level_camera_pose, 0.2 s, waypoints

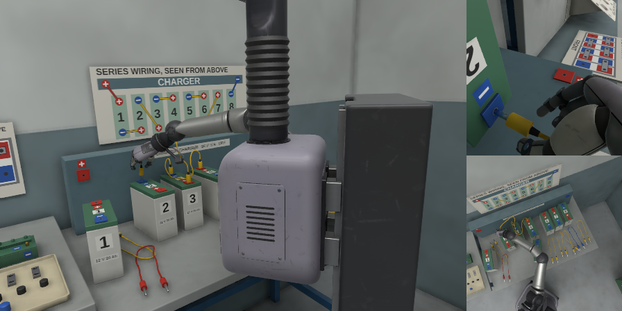R -337 283 1112, -37 69 63, -86 0 -51, 19, tips 13 17 104, 13 61 105, 6 36 62, -9 34 55. Base. Camera 503, -1 22 97, 100 4 0
R416571528463569563414500449019t500500500i500500500m500500500r500500500 B500500500

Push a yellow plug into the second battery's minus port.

R416569528464570561414500449018i500501500m500500499
